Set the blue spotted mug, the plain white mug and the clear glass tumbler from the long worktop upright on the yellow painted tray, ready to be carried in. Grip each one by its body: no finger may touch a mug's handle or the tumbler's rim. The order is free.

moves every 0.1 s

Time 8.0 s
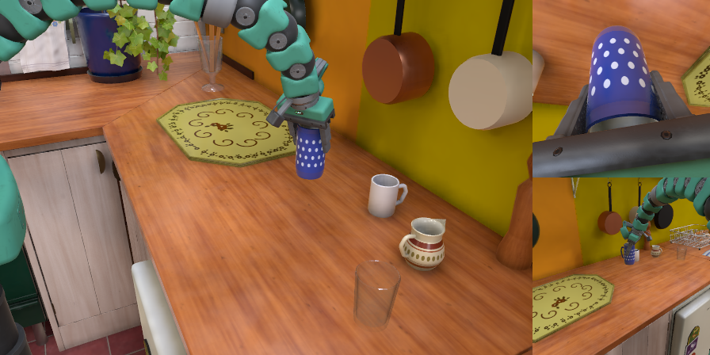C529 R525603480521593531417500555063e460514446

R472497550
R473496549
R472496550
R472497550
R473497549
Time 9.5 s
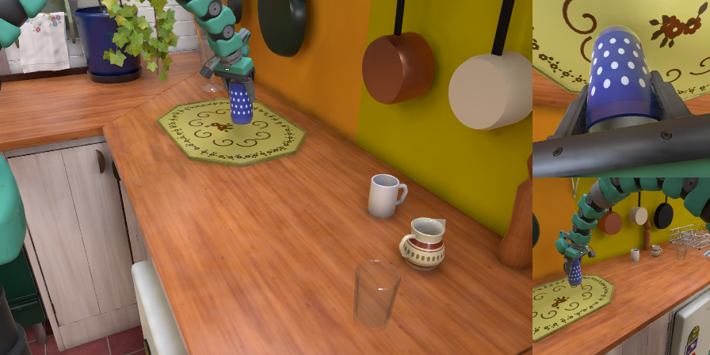C529 R482602560521593531417500555063e432508503

R472500548
R474502547
R477506542
R481513535
R488518522
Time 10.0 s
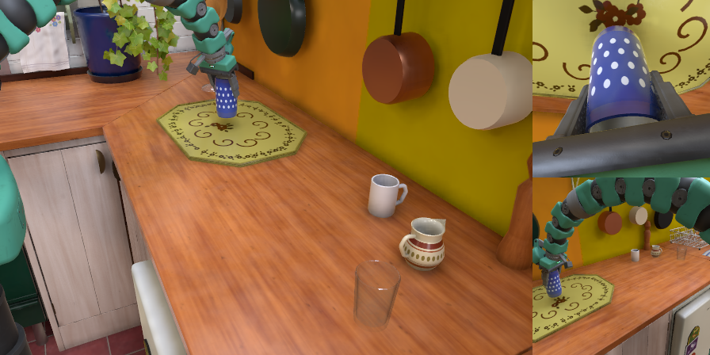C529 R471607583521593531417500555063e424516520

R494521510
R498516502
R500511499
R500505499
hold
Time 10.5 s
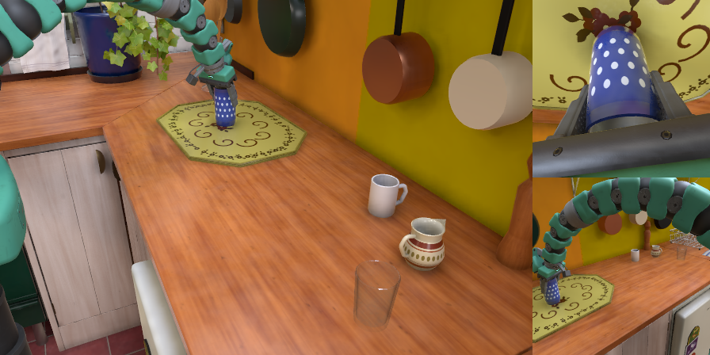C529 R470614584521593531417500555063e424522523

hold
R499500499500500500540
R499500499500500500540
R499500499500500500540
R500499499500500500528
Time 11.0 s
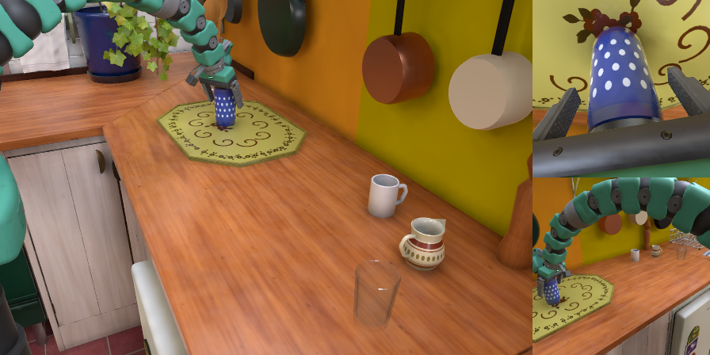C529 R470615584521593532417500555103e424522523

hold
hold
R499496499
R496485495
R493472491
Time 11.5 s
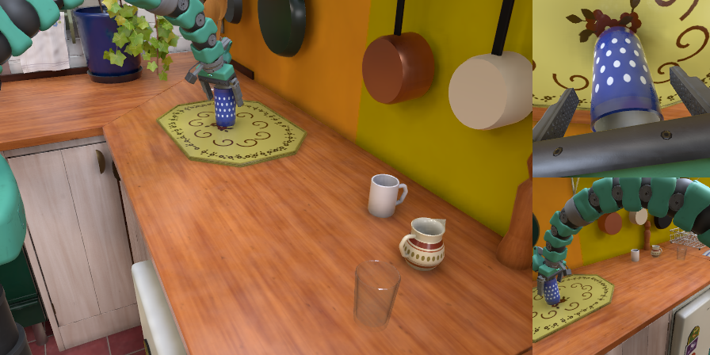C529 R469611583521593531417500555107e423520522

R491457486
R491450482
R499456472500501500500
R510465463500503500500
R523480456500506500500
